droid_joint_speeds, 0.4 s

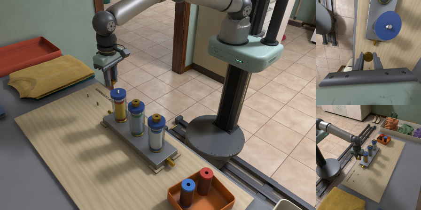R joints 16 66 30 42 -28 77 -100, 749 -77 164, 0 0 -100, 97 24 0, 25. Torso joints 580. Base. Camera 1173 619 688, -54 -56 -63, -73 69 1

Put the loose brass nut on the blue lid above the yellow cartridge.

[-0.33, 0.17, 0.06, -0.68, -0.07, 0.44, -0.58, 0.86, 0.000, 0.000, 0.000, 0.000]
